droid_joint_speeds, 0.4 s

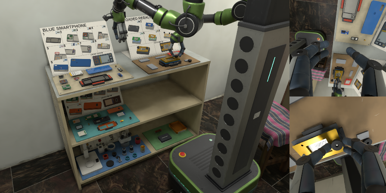R joints -19 6 75 33 -60 117, 484 -37 824, -2 -6 -100, -33 -94 6, 25, tips 0 -23 146, 12 19 147, -12 20 147. L joints 31 -3 116 20 -79 151, 452 401 1014, -1 0 -100, 100 -1 -1, 39, tips 0 28 145, 12 -28 147, -12 -28 146. Torso joints 772. Base. Camera -633 921 1365, 73 -45 -52, -53 -85 0

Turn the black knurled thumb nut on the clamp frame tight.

[-0.02, 0.38, -0.51, -0.19, -1.18, -1.86, 0.78, 0.000, 0.000, -0.003, 0.000, 0.003, 0.000, 0.000, 0.002, 0.000, 0.00, 0.00, 0.00, 0.00, 0.00, 0.00, 0.69, 0.000, 0.000, 0.000, 0.000, 0.000, 0.000, 0.000, 0.000, 0.000, 0.000, 0.000, 0.000, 0.000]
